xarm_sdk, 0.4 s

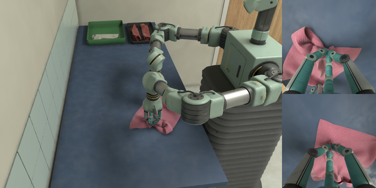R 453 -126 30, 0 0 -100, -67 74 0, 2, tips 0 -4 148, 8 9 149, -9 7 147. L 497 65 35, 0 0 -100, 86 50 0, 0, tips 0 4 148, 8 -5 149, -7 -4 149. Base. Camera 660 934 874, -10 -79 -61, -99 13 0
right.set_servo_cartesian([453.3, -125.8, 30.4, -180.0, -0.1, -138.0])
right.set_gripper_position(11)
right.move_thumb(0.0, -3.9, 147.7)
right.move_index(7.5, 8.7, 148.9)
right.move_middle(-8.8, 7.3, 146.6)
left.set_servo_cartesian([496.9, 64.7, 35.1, 179.8, 0.1, 120.2])
left.set_gripper_position(0)
left.move_thumb(0.0, 4.2, 148.5)
left.move_index(8.0, -4.7, 148.7)
left.move_middle(-7.3, -4.4, 148.8)
base.move(0.0, 0.0, 0.0)

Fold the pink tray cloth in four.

right.set_servo_cartesian([453.3, -125.8, 30.4, -180.0, -0.1, -137.9])
right.set_gripper_position(140)
right.move_thumb(0.0, 18.6, 133.2)
right.move_index(-21.2, -12.2, 126.0)
right.move_middle(14.2, -8.1, 128.7)
left.set_servo_cartesian([497.0, 64.5, 38.8, 179.8, 0.1, 120.2])
left.set_gripper_position(187)
left.move_thumb(0.0, -19.4, 133.6)
left.move_index(-21.8, 12.7, 126.3)
left.move_middle(22.7, 12.7, 125.6)
base.move(0.0, -0.2, 0.0)
